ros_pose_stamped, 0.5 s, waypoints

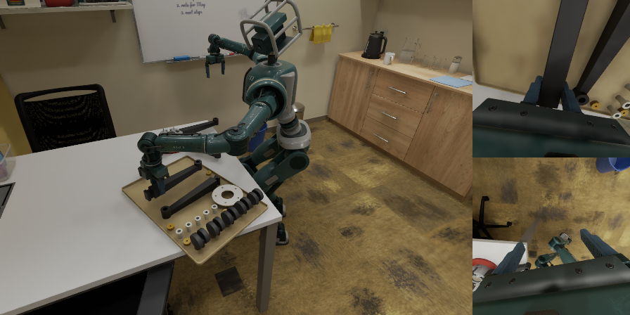R 368 -401 232, 1 0 -100, -70 -72 0, 110. L 457 550 65, 1 0 -100, -81 58 -1, 36. Base. Camera 84 1297 733, 8 -83 -56, -100 -9 -1
right_pose: {position: {x: 0.3680, y: -0.4008, z: 0.2322}, orientation: {x: -0.927, y: 0.376, z: -0.005, w: 0.001}}
right_gripper: {position: 0.1100}
left_pose: {position: {x: 0.4571, y: 0.5504, z: 0.0653}, orientation: {x: -0.458, y: 0.889, z: -0.004, w: 0.004}}
left_gripper: {position: 0.0361}
base: {forward: 0.0000, left: 0.0000, turn_left: 0.000}

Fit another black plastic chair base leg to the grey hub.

right_pose: {position: {x: 0.3679, y: -0.4010, z: 0.2321}, orientation: {x: -0.927, y: 0.376, z: -0.005, w: 0.001}}
left_pose: {position: {x: 0.4997, y: 0.3766, z: 0.1229}, orientation: {x: -0.613, y: 0.790, z: -0.002, w: 0.000}}
left_gripper: {position: 0.0138}
base: {forward: -0.0002, left: 0.0002, turn_left: 0.000}
